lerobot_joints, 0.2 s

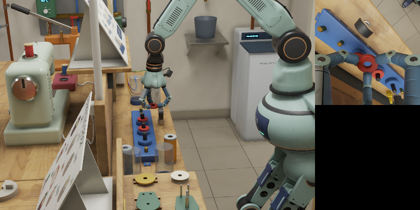R joints 7 31 107 0 32 -110, 476 -59 68, 5 -2 -100, -23 97 -3, 34, tips 0 -26 132, 22 12 132, -21 12 132. Torso joints 291. Base. Camera 603 1614 747, -8 -92 -37, -100 9 -2
{"j1.pos": 6.5, "j2.pos": 31.1, "j3.pos": 107.4, "j4.pos": 0.2, "j5.pos": 31.7, "j6.pos": -109.9, "grip.pos": 24, "thumb_x.pos": 0.0, "thumb_y.pos": -26.1, "thumb_z.pos": 132.3, "index_x.pos": 21.5, "index_y.pos": 12.2, "index_z.pos": 132.1, "middle_x.pos": -21.5, "middle_y.pos": 12.2, "middle_z.pos": 132.3, "t1.pos": 290.6, "forward.pos": 0.0, "left.pos": 0.0, "turn_left.pos": 0.0}

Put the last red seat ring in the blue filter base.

{"j1.pos": 0.5, "j2.pos": 31.4, "j3.pos": 107.0, "j4.pos": -0.9, "j5.pos": 31.2, "j6.pos": -109.5, "grip.pos": 14, "thumb_x.pos": 0.0, "thumb_y.pos": -24.0, "thumb_z.pos": 131.5, "index_x.pos": 18.1, "index_y.pos": 10.6, "index_z.pos": 130.6, "middle_x.pos": -17.1, "middle_y.pos": 10.0, "middle_z.pos": 130.5, "t1.pos": 290.6, "forward.pos": -0.1, "left.pos": 0.1, "turn_left.pos": 0.0}
